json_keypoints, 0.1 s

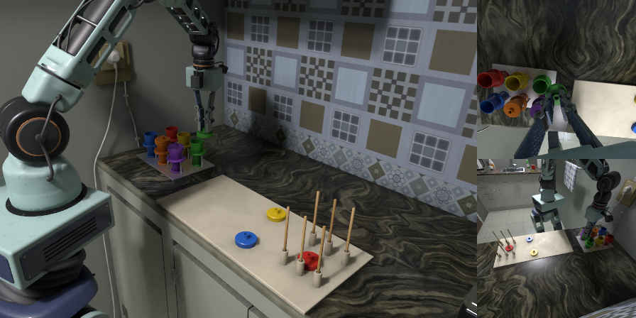R 572 -34 163, -1 0 -100, 1 -100 0, 14. Base. Camera -378 -642 560, 81 41 -42, 46 -89 2
{"arm": {"points": [572.9, -34.4, 283.4, 572.1, -16.9, 163.5, 572.3, -51.1, 163.3]}, "base": [0.0, 0.0, 0.000]}

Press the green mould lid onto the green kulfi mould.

{"arm": {"points": [573.3, -33.5, 282.4, 572.5, -18.4, 162.4, 572.7, -48.0, 162.3]}, "base": [-0.3, 0.0, 0.000]}
